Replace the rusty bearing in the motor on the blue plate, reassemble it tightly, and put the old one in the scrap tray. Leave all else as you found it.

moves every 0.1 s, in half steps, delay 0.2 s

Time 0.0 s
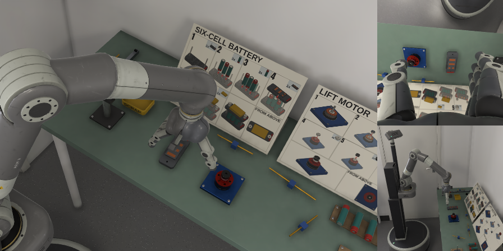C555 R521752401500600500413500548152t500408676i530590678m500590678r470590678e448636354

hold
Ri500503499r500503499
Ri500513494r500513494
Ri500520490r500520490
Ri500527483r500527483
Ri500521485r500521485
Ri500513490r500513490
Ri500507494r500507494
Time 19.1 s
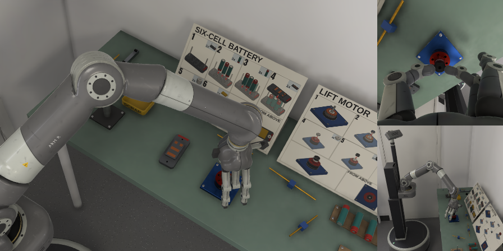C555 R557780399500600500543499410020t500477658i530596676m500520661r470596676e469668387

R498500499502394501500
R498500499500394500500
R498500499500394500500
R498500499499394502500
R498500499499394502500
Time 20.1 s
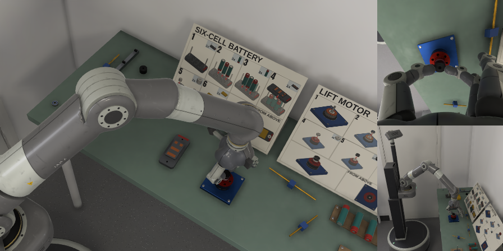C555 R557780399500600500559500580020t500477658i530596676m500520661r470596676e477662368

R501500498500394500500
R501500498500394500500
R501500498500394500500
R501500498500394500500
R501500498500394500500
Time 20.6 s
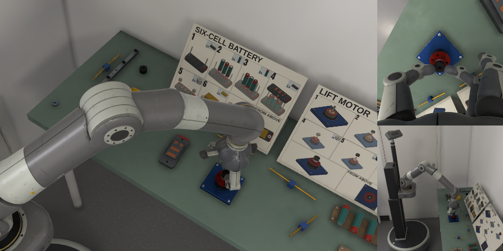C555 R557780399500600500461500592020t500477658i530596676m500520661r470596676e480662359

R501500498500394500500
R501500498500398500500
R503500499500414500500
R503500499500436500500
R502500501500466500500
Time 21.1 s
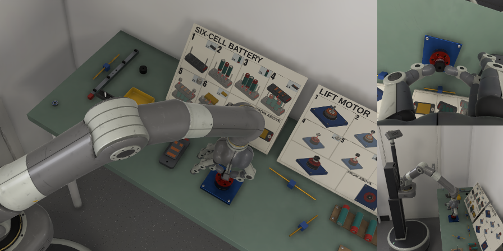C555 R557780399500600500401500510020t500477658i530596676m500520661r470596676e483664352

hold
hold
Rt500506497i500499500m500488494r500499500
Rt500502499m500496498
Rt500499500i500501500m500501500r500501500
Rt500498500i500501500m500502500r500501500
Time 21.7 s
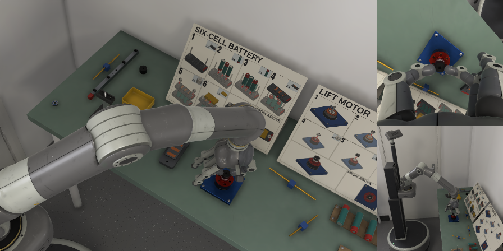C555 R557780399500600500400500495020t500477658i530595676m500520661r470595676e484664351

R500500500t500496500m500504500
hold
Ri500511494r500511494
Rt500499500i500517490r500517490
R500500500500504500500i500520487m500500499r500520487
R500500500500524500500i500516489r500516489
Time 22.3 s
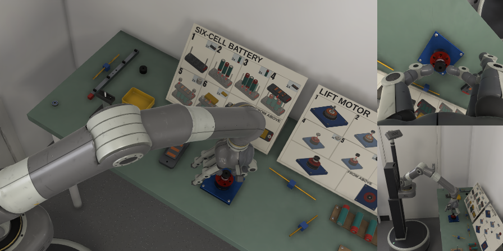C555 R557780399500600500400500496027t500473658i530608669m500524661r470608669e484664351

R500500500500550500500i500512491r500512491
R499500502500578500500i500507494r500507494
R500500500500598500500i500504496r500504496
R500498500500606500500
R500498500500606500500
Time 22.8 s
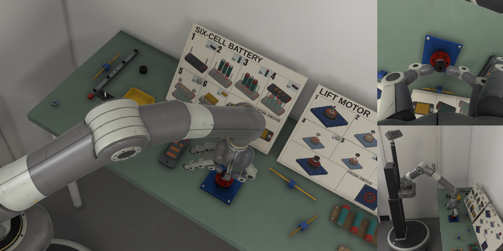C555 R557780399500600500414500550027t500473658i530623658m500524660r470623658e482663355

R500500500500606500500
R498500499500606500500
R498500499500606500500
R500500500500606500500
R500500500500606500500
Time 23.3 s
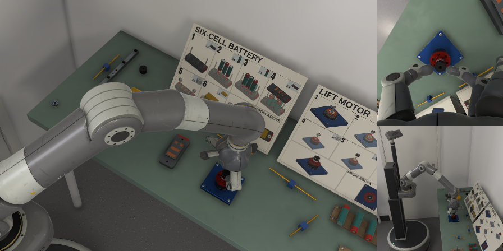C555 R557780399500600500509500600027t500473658i530624657m500524660r470624657e479662363

R500500500500606500500
R500500500500606500500
R499500502500606500500e483506539
R499500502500606500500
R499500502500606500500
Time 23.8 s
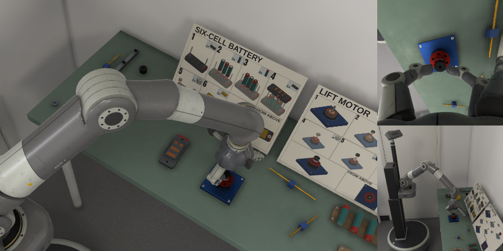C555 R557780399500600500586500552027t500473658i530624657m500524660r470624657e475663372

R501500498500606500500
R501500498500606500500
R498500499500604500500
R497500501500604500500
R500500500500606500500
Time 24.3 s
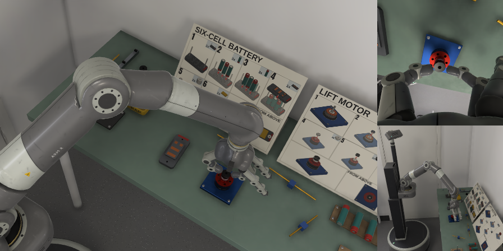C555 R557780399500600500588500453027t500473658i530624657m500524660r470624657e471666382

R500500500500606500500
R500500500500606500500
R499500502500606500500
R499500502498606499500
R500500500498606499500
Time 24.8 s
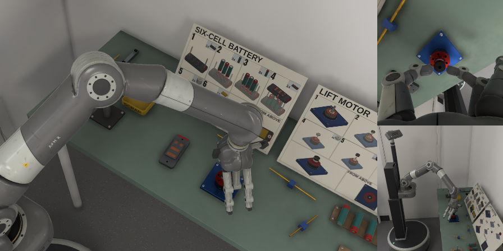C555 R557780399500600500505500400027t500473658i530624657m500524660r470624657e467670391

R500500500500604500500
R501502498500604500500
R501502498500606500500
R499500502500606500500
R500500500500606500500
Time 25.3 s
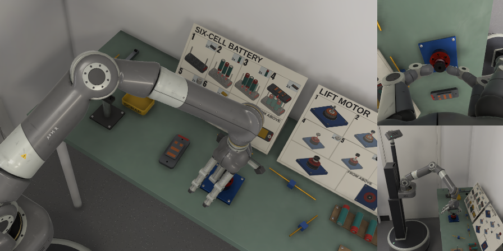C555 R557780399500600500417500444027t500473658i530624657m500524660r470624657e464678401

R500500500500602500500
R500500500500584500500
R500500500500562500500
R500500500500534500500
hold
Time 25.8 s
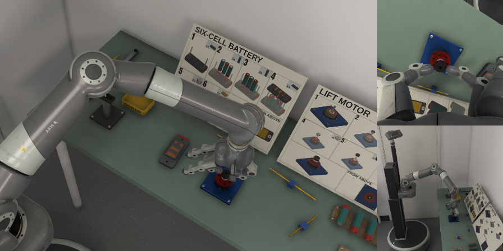C555 R557780399500600500404500527027t500473658i530624657m500524660r470624657e461687407

R500500500
hold
Rt500504500m500496500
Rt500505500m500495500
Rt500505500m500495500
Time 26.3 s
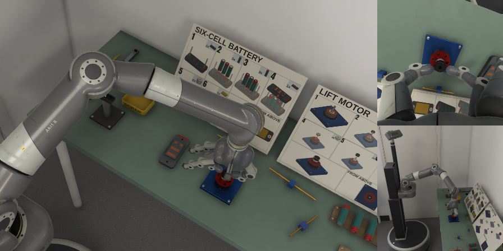C555 R557780399500600500405500531026t500474658i530624657m500523660r470624657e461688408

Rt500504500m500495500
Rt500499500m500499500
Rt500501498i500498502m500494497r500498502
Rt500505496i500494505m500489494r500494505
Rt500507496i500493506m500486493r500493506
R501500498500496500500i500492506r500492506
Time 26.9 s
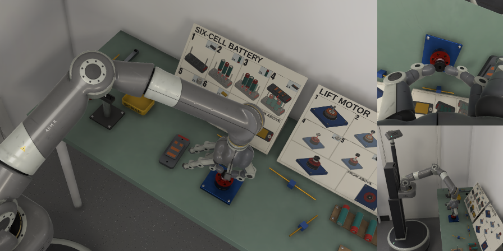C555 R557780399500600500405500531020t500477658i530622659m500520660r470622659e461688408

R501500498500476500500t500508496i500492506m500485493r500492506
R501500498500450500500i500492506r500492506
R501500498500422500500i500492505r500492505
R501500498500402500500i500492505r500492505
R501500498500394500500i500492505r500492505
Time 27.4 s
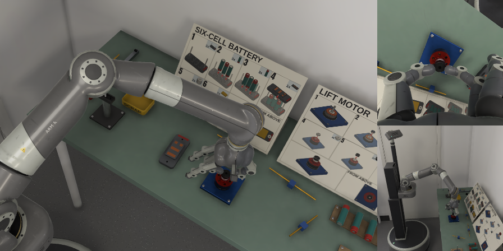C555 R557780399500600500401500485020t500477658i530609669m500520660r470609669e462683405

R501500498498392499500i500492505r500492505
R501500498500392500500i500492504r500492504
R500500500500394500500i500493503r500493503
R500500500500394500500
R500500500500394500500i500497502r500497502
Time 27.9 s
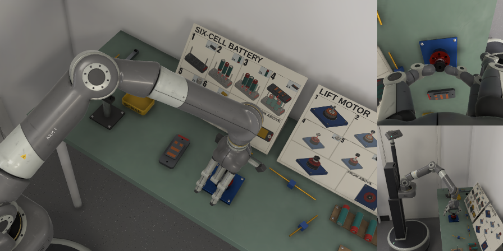C555 R557780399500600500462500407020t500477658i530597675m500520661r470597675e465674396

R500500500500394500500
R500500500500392500500
R500500500500394500500
R500500500500394500500
R500500500500394500500
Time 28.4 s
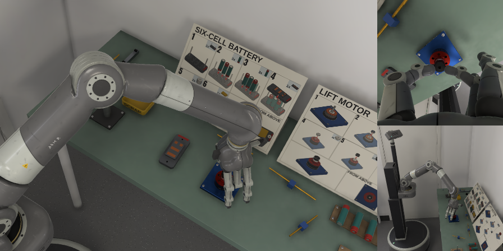C555 R557780399500600500552499414020t500477658i530595677m500520661r470595677e469667386

R500500500502394501500
R500500500499394502500
R500500500500394500500
R500500500500394500500
R498500499500394500500
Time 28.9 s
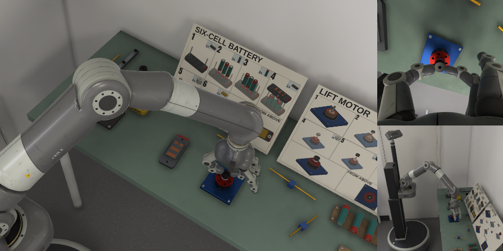C555 R557780399500600500600500501020t500477658i530595677m500520661r470595677e473664377

R498500499500394500500
R498500499499394502500
R498500499499394502500
R498500499502394501500
R498500499502394501500
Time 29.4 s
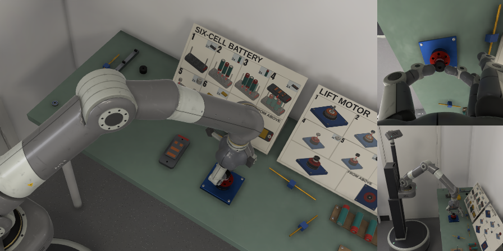C555 R557780399500600499551500586020t500477658i530595677m500520661r470595677e476662368

R498500499500394500500
R499500497498394499500
R499500497499394502500
R499500497499394502500
R499500497500394500500
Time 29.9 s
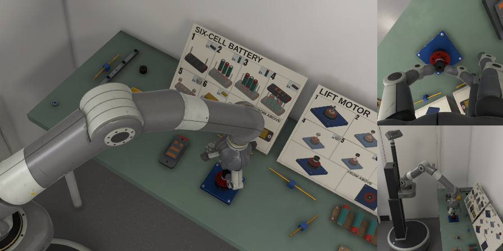C555 R557780399500600500452500588020t500477658i530595677m500520661r470595677e480662359

R501500498500394500500
R501500498500398500500
R501500498500414500500
R501500498500436500500
R501500498500466500500
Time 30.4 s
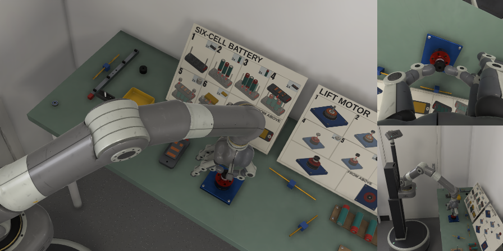C555 R557780399500600500401500510020t500477658i530595677m500520661r470595677e483664352

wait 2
Rt500506497m500489494
Rt500502499m500496498
Rt500499500m500501500
Rt500498500m500502500
Rt500496500m500504500
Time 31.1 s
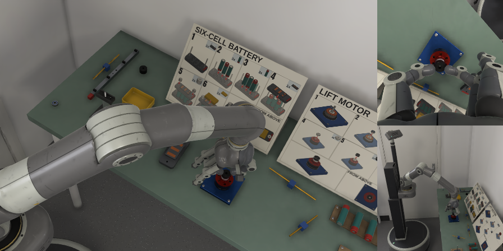C555 R557780399500600500400500495020t500477658i530595677m500520661r470595677e484664351

hold
Rt500498500i500515492r500515492
Ri500521488r500521488
R500500500500504500500i500520487m500500499r500520487
R500500500500524500500i500515489r500515489
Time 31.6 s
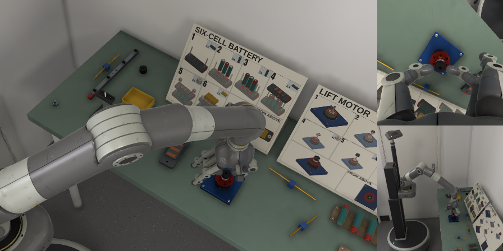C555 R557780399500600500400500495027t500474658i530608670m500524661r470608670e484664351

R500500500500550500500
R499500502500578500500i500507494r500507494
R500500500500598500500
R500498500500606500500
R500498500500606500500
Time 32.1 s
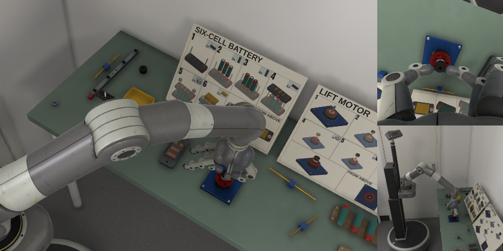C555 R557780399500600500413500550027t500473658i530624658m500524660r470624658e482663355

R500500500500606500500
R500502500500606500500
R500500500500606500500
R497500501500606500500
R497500501500606500500
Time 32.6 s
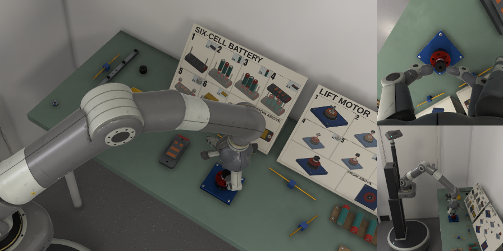C555 R557780399500600500499500600027t500473658i530624657m500524660r470624657e479662363

R500500500500606500500
R500500500500606500500
R500500500500606500500e483504539
R498500499500606500500
R499500502500606500500
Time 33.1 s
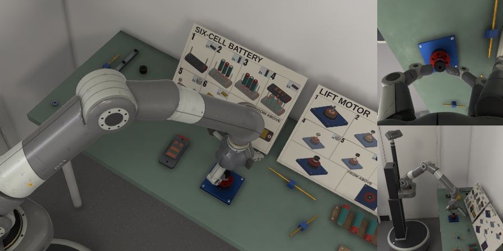C555 R557780399500600500586500552027t500473658i530624657m500524660r470624657e475663372

R500500500500606500500
R500498500500604500500
R500500500500606500500
R500500500500606500500
R500500500500606500500
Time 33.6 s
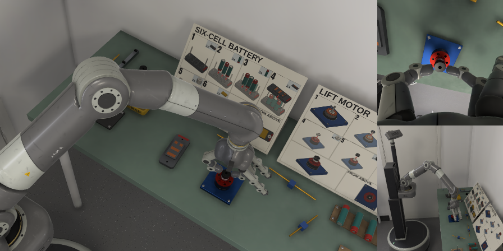C555 R557780399500600500588500453027t500473658i530624657m500524660r470624657e471665382

R499500502500606500500
R500500500500606500500
R500500500500606500500
R500502500500604500500
R500500500500606500500
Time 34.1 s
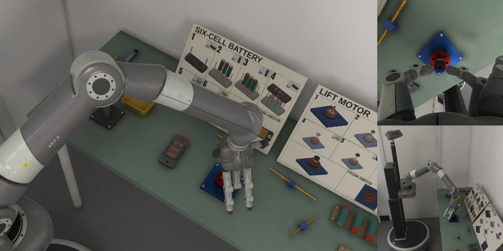C555 R557780399500600500495500400027t500473658i530624657m500524660r470624657e467670391

R500500500500606500500
R500500500498606499500
R500500500500606500500
R499500502500604500500
R498502499500606500500
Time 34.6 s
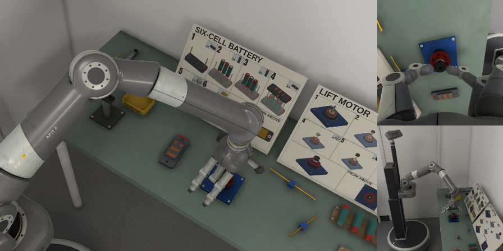C555 R557780399500600500417500445027t500473658i530624657m500524660r470624657e463678401

R500502500500602500500
R500500500500584500500
R500500500500562500500
R500500500500534500500
hold
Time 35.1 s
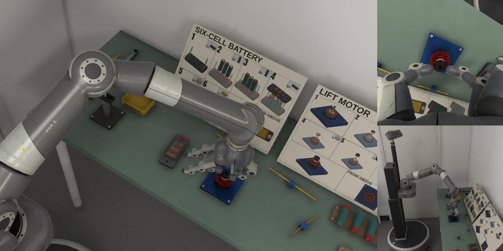C555 R557780399500600500404500527027t500473658i530624657m500524660r470624657e461687408

R501500498500500500500
hold
Rt500504500m500496500
Rt500505500m500495500
Rt500505500m500495500
Rt500504500m500495500
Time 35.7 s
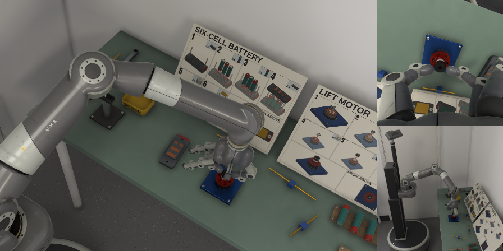C555 R557780399500600500405500531024t500475658i530624657m500522660r470624657e461687408

Rt500498500m500499500
R500500500t500501498i500498502m500494497r500498502
Rt500504497i500494505m500490495r500494505
Rt500507496i500493506m500486493r500493506
R500500500500496500500i500492506r500492506
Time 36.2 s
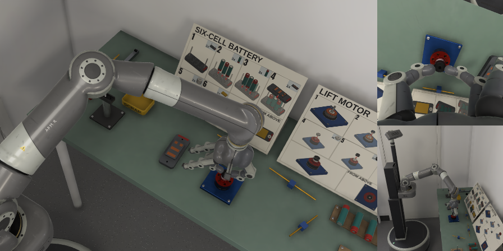C555 R557780399500600500405500531020t500477657i530622659m500520660r470622659e461687408

R500500500500476500500t500508497i500492506m500485493r500492506
R501500498500450500500t500508496i500492506r500492506
R501500498500422500500i500492505r500492505
R501500498500402500500i500492505r500492505
R501500498500394500500i500492505r500492505
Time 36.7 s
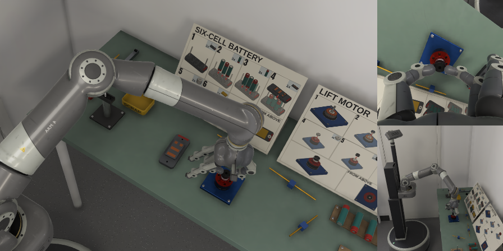C555 R557780399500600500401500485019t500477658i530608669m500520660r470608669e462683405

R503500499500392500500i500492505r500492505
R502500501500394500500
R502500501500394500500
R500500500500394500500
R500500500500394500500
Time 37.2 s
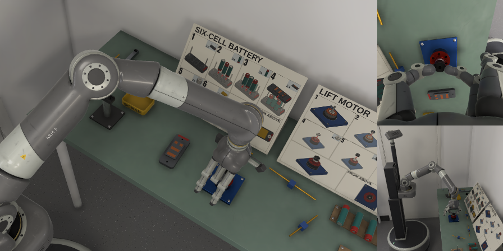C555 R557780399500600500453500412019t500477658i530600675m500520660r470600675e465674396

R500500500500394500500
R500500500500394500500
R500500500500394500500
R500500500500394500500
R500498500500394500500
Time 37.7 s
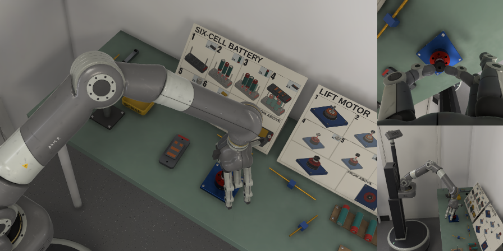C555 R557780399500600500552500414019t500477658i530599675m500519661r470599675e469667386

R500498500500394500500
R500498500500394500500
R500498500500394500500
R498498499499394502500
R498498499499394502500
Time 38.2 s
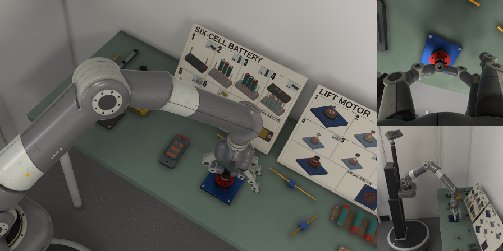C555 R557780399501600500600499500019t500477658i530599675m500519661r470599675e473663377

R498498499502394501500
R498498499502394501500
R498498499500394500500
R498498499500394500500
R498498499499394502500
